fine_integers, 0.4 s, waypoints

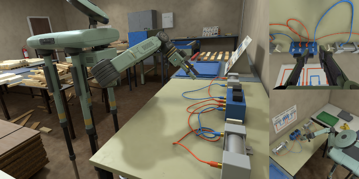R 703 50 1006, 67 5 -74, -4 100 4, 32. Base. Camera 838 -840 1255, -45 83 -33, 89 45 -9
70256,5042,100641,-275,24024,613,3159,0,0,0

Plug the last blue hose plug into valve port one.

69018,5042,101178,-333,23590,758,3160,5,-4,-2
